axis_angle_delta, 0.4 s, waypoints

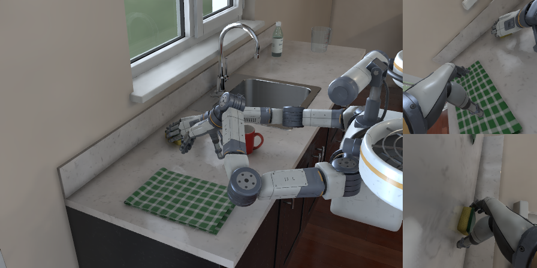R 740 -107 931, 67 -37 -64, 53 85 6, 92, tips 15 -7 124, 21 100 125, 4 100 125, -12 101 122, -28 101 104. L 503 142 1057, 0 0 -100, -100 0 0, 96, tips 15 12 123, 21 -106 124, 4 -106 125, -13 -107 122, -28 -104 102. Camera -48 1151 1749, 43 -77 -48, -88 -47 -2

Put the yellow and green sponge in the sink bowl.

right position: 0.0 0.0 -0.4; gripper: 8.6; thumb: 0.0 0.6 0.0; index: 0.0 -0.5 0.0; middle: 0.0 -0.5 0.0; ring: 0.0 -0.5 0.0; little: 0.0 -0.3 0.2
left position: 0.0 0.0 0.0
